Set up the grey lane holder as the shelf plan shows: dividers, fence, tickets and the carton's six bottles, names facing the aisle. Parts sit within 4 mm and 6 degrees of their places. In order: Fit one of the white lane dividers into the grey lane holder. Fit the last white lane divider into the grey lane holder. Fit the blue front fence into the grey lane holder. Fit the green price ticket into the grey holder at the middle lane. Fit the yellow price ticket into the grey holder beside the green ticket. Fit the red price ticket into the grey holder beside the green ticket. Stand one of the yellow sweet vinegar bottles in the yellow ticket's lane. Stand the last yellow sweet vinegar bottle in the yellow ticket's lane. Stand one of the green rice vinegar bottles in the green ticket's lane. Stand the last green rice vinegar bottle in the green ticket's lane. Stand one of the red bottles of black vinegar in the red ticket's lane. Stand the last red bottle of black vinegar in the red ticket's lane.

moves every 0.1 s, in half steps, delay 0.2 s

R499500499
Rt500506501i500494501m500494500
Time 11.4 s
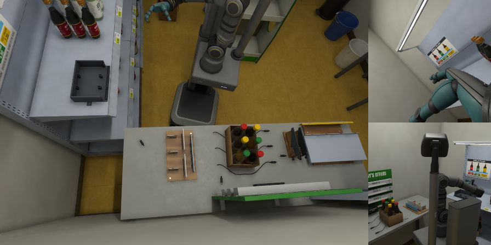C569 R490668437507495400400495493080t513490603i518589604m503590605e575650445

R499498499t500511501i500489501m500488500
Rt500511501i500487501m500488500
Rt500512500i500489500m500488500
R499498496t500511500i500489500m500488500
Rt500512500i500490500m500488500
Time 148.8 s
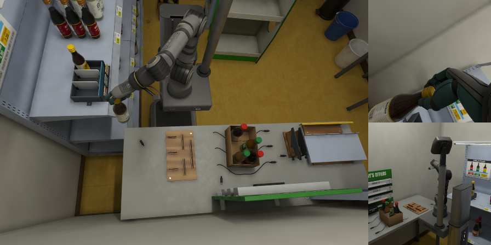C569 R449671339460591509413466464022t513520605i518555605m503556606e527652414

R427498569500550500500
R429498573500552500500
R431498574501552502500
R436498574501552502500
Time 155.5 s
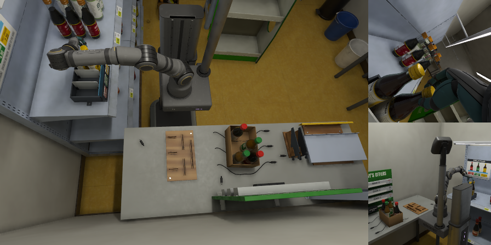C569 R404695410519592535486467593022t513521605i518555605m503556606e479667381

R501492497
hold
R499492498
hold
hold
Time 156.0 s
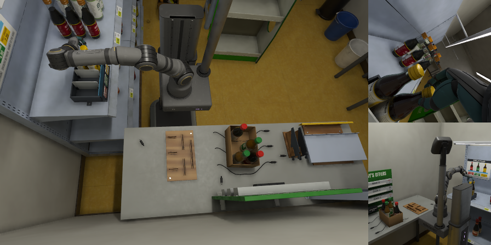C569 R403694410519592535486467593022t513520605i518555605m503556606e478667381

R499498498500498500500
hold
R501500497
hold
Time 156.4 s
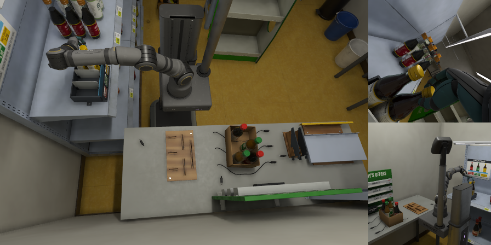C569 R403695410519592535485467593022t513520605i518555605m503556606e478667381

hold
R502498499
hold
R502498499
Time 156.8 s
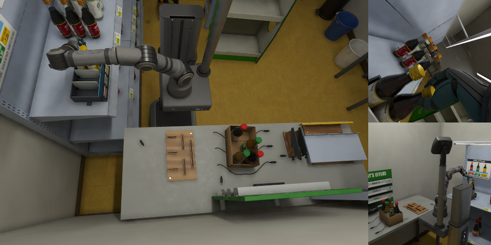C569 R403695410519592535485467593022t513520605i518555605m503556606e478667381

hold
R501498497
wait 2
Rt500485499i500511500m500511500
Rt502480499
Rt503479498i499511499m500511499
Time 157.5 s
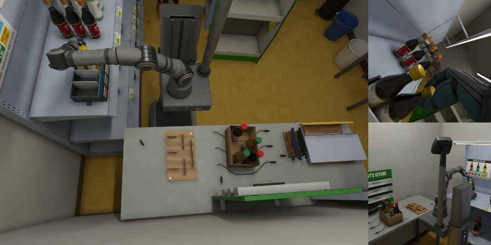C569 R403695410519592535485467593025t513520605i518557605m503558606e478667381

R502502499t501488499i500509500m500512499
Rt498500500i500504500m500507500
Rt498507500m500501500
Rt499508500i500499500m501496500
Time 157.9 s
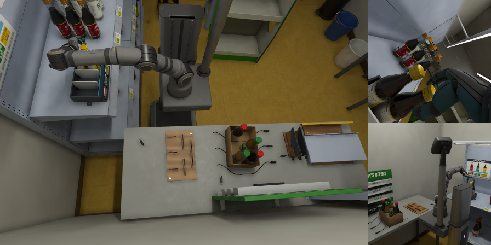C569 R403695410519592535485467593056t513502604i518569605m503573606e478667381

hold
Rt500503500
hold
hold
R501470497
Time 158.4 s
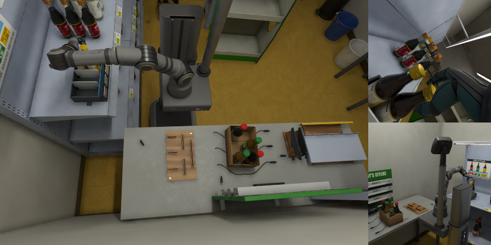C569 R403695410519592535485467593047t513509604i518569605m504569606e478667381

R504442494
R510424475500490500500
R520428450500480500500
R535452416500466500500
R548480394503458501500
